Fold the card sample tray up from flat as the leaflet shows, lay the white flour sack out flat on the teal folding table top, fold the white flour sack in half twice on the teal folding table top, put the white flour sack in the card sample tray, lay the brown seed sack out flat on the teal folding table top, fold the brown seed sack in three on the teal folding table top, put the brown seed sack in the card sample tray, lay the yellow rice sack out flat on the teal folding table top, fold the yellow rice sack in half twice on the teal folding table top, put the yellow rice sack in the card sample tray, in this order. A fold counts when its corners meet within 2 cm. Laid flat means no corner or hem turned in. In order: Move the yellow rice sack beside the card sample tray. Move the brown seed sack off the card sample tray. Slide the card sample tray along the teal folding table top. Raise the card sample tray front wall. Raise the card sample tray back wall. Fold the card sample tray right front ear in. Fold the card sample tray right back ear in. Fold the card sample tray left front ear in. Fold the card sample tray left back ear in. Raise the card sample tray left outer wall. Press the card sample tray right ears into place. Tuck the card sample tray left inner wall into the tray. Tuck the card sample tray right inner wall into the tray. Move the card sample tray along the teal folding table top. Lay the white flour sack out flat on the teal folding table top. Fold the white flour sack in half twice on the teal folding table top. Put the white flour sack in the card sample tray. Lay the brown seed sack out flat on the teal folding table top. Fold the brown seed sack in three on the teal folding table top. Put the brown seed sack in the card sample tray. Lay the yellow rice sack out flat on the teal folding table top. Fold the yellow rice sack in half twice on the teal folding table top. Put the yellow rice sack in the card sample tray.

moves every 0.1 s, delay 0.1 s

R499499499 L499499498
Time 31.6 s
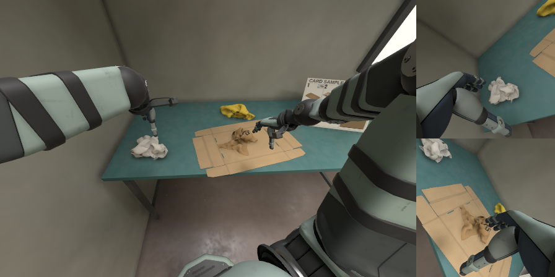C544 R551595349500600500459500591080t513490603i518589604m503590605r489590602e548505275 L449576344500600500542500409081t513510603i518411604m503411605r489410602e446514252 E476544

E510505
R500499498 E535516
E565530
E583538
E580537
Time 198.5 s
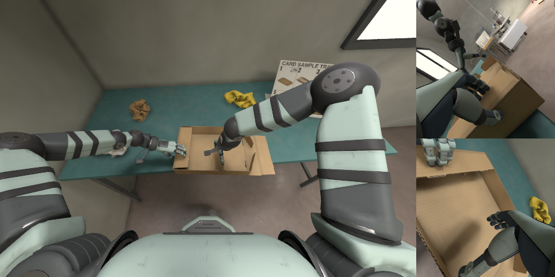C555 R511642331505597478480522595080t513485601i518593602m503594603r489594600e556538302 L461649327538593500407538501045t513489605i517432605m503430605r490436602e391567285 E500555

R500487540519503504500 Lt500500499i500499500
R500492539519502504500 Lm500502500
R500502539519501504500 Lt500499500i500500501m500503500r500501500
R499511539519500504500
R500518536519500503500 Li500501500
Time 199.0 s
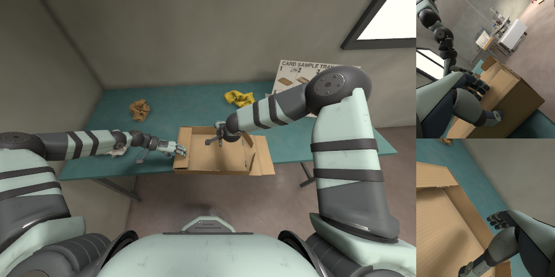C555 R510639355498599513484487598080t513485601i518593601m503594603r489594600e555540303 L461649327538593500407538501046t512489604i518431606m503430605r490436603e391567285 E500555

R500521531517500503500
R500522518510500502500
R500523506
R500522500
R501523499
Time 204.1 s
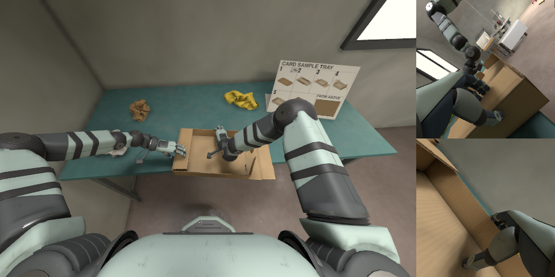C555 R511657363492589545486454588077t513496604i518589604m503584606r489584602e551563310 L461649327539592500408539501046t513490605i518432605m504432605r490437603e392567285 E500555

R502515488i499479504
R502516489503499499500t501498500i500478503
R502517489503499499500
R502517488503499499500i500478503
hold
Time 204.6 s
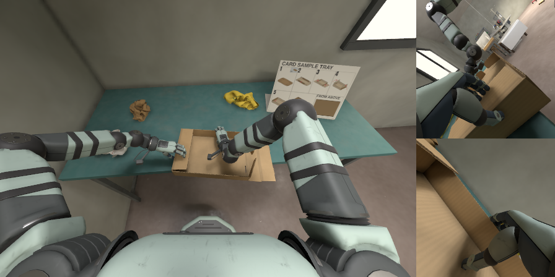C555 R511657362492588547487452587077t514495604i517586604m503584606r489584602e551563310 L461649327538592500408538501046t514490605i518432605m504432605r490437603e392568285 E500555

R502517490i501479503
Rt500499500i501478503
Rt499499500
Ri500477503 L502501500500500502500
L503502499500501507500
L505504497501502512500
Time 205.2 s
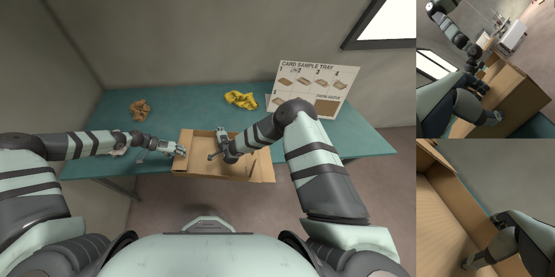C555 R511657361492588548487452587077t514495604i517585605m503584606r489584602e551563310 L461649327538593500407538501046t514490605i518432605m504432605r490437603e392567285 E500555

Rt498499500i500477503 L506505496501502514500
Rt498500500 L506506496501502514500
Ri501477502 L505506496501502515500
Ri501476502 L505506495500502515500
L506506495500502515500t500498500
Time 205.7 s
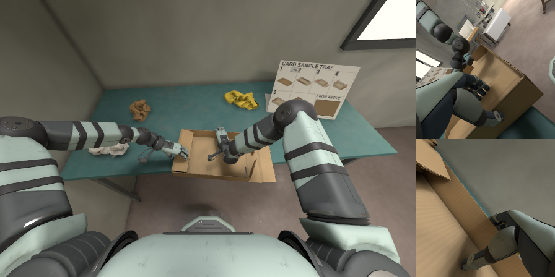C555 R511656361492587548487451586077t513494605i517584605m503584606r489584602e551563310 L462651326514599501401514505046t513491605i518432605m503433604r490437603e398559290 E500555

L505506496500502514500
L503504497500502509500
Rt497502501i500479502
hold
L501502498
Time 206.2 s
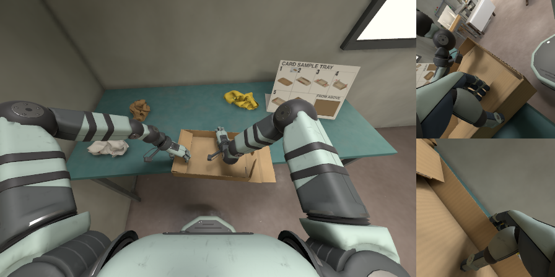C555 R511656361492587548487451586077t514493604i518583605m503584606r489584602e551563310 L463653325496600501400496508048t512493604i518432605m503433604r490437603e405553294 E500555

Rt496503500i500480502 L501502498500500501500t501492500i500502500m500501501
L501503498500500504500t502478497i500510499m500505500
R502518491 L500505498500500508500t502476497i500511499
L501505498500500510500t502476496i500510498m501507499r500501500
Rt497504500 L501504499500500510500t503476495i500511498m501507499r500503500
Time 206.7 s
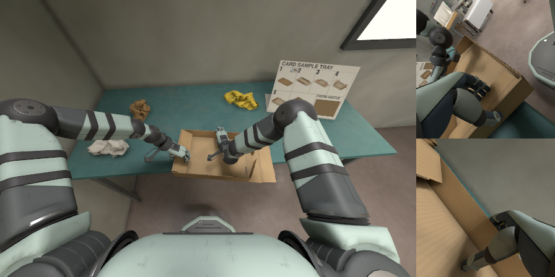C555 R511656361492587548487451586077t513494604i517583605m503584606r489584602e551564310 L462653325491600502401491507041t511488604i518436605m503434605r490437603e408552295 E500555

L502505499500501509500t503475494i500511498m500507499r500504500
L502505499501500509500t503475494i500510498m500507499r500504500
Rt496505501i501480502 L502505498501500509500t503474493i500510498m500506499r500503500
L502505498500500509500t504474493i499510498m500506499r500503500
L502504498500501506500t503477494i499508498r500503500
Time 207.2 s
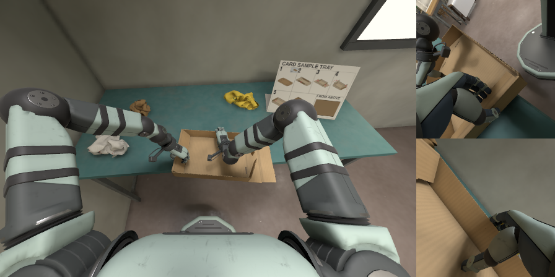C555 R511657361492587548487451586077t513494604i517584605m503584606r489584602e551564310 L461655325473596503404473507028t511482604i518442604m503441604r490441602e416548298 E500555

Rt496505501 Lt503485497i500503500m500502500
Lt503490498i501500500m500500501
Rt496505501 Lt502493499i500498501m500499501
Rt496506501 L504503498499500499500t501496499
L503505497499500497500t500498500i499500500m500500499
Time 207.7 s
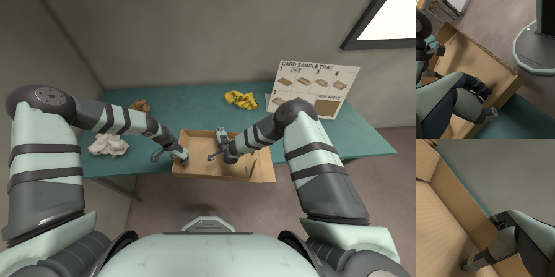C555 R511656361492587548488451587077t513494604i518584605m503584606r489584602e551564310 L460655325468595503405468507025t512481604i518444604m503443605r490444602e418547299 E500555

Ri500480503 L501507495499499495500t500498500e486511498
L499508494499499493500t500498500r500499500
L499508495499500493500i501500500m500499501r500498500
L499509496499500495500t501498500i501499500r500498500
Ri500477503 L500510498499500495500t501499500i501498500m500498501r500497500
